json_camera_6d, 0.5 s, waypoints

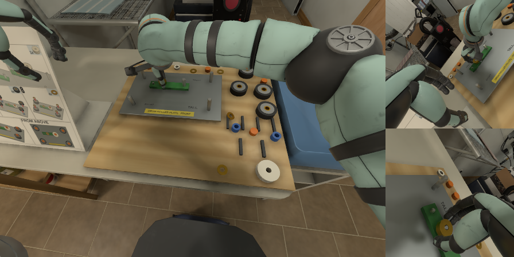R -105 -161 498, 4 52 85, -29 -81 51, 31, tips 13 17 104, 18 62 105, 3 62 105. L -254 -112 254, 3 52 85, -29 82 -49, 42, tips 12 -12 104, 17 -66 105, 3 -67 105. Base. Head 7 42. Camera 393, -3 -52 -85
{"right": {"position": [-0.105, -0.161, 0.498], "rotation": [-0.955, 0.271, -0.118, -0.293, -0.809, 0.510], "gripper": 0.031, "thumb": [0.013, 0.017, 0.104], "index": [0.018, 0.062, 0.105], "middle": [0.003, 0.062, 0.105]}, "left": {"position": [-0.254, -0.112, 0.254], "rotation": [0.955, 0.233, -0.181, -0.293, 0.821, -0.490], "gripper": 0.042, "thumb": [0.012, -0.012, 0.104], "index": [0.017, -0.066, 0.105], "middle": [0.003, -0.067, 0.105]}, "base": [0.000, 0.000, 0.000], "head": [0.127, 0.730]}

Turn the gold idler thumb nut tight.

{"right": {"position": [-0.104, -0.164, 0.498], "rotation": [-0.281, 0.826, -0.488, -0.959, -0.221, 0.179], "gripper": 0.032, "thumb": [0.013, 0.017, 0.104], "index": [0.018, 0.062, 0.105], "middle": [0.003, 0.062, 0.105]}, "left": {"position": [-0.254, -0.112, 0.254], "rotation": [0.956, 0.233, -0.180, -0.293, 0.821, -0.490], "gripper": 0.042, "thumb": [0.012, -0.012, 0.104], "index": [0.017, -0.066, 0.105], "middle": [0.003, -0.067, 0.105]}, "base": [0.000, 0.000, 0.000], "head": [0.127, 0.730]}
